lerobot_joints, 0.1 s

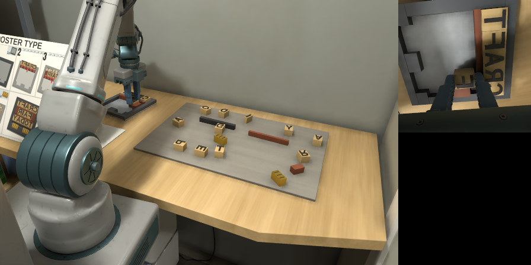R joints -2 41 21 89 -17 53 -46, 605 152 36, 0 -1 -100, 96 -27 0, 29. Torso joints 485. Base. Camera -306 -354 503, 83 24 -51, 28 -96 2
{"j1.pos": -1.7, "j2.pos": 40.6, "j3.pos": 20.7, "j4.pos": 89.4, "j5.pos": -17.1, "j6.pos": 53.1, "j7.pos": -46.1, "grip.pos": 27, "t1.pos": 485.2, "forward.pos": 0.0, "left.pos": 0.0, "turn_left.pos": 0.0}

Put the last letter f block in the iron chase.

{"j1.pos": -1.8, "j2.pos": 40.7, "j3.pos": 20.6, "j4.pos": 89.4, "j5.pos": -17.1, "j6.pos": 53.2, "j7.pos": -46.1, "grip.pos": 36, "t1.pos": 485.2, "forward.pos": 0.0, "left.pos": 0.0, "turn_left.pos": 0.0}
